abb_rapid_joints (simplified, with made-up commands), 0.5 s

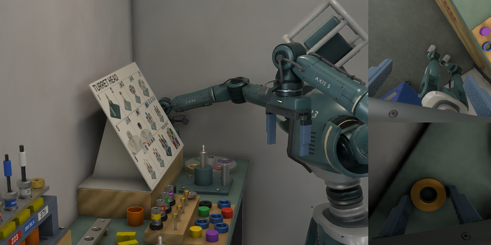R joints 102 68 -124 54 -77 78 -47, 434 -632 994, -7 -5 -100, -49 87 -1, 59. L joints 159 71 -116 118 129 -115 71, 279 320 1293, -1 0 -100, 34 -94 0, 110. Torso joints 482. Base. Camera 733 1619 1670, -15 -96 -23, -99 16 -1
T_ROB_R: MoveAbsJ [102.1,68.5,-123.6,53.6,-76.8,78.1,-47.0], v10, fine, tool0;
T_ROB_R: g_MoveTo 58.6;
T_ROB_L: MoveAbsJ [159.3,71.0,-116.0,118.1,129.1,-115.2,70.7], v10, fine, tool0;
T_ROB_L: g_MoveTo 110.0;
Set_torso [481.8];
Set_base [0.0,0.0,0.0];

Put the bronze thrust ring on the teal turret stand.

T_ROB_R: MoveAbsJ [102.1,68.4,-123.5,53.5,-76.8,78.1,-47.1], v10, fine, tool0;
T_ROB_R: g_MoveTo 40.6;
Set_base [-0.2,-0.1,0.0];
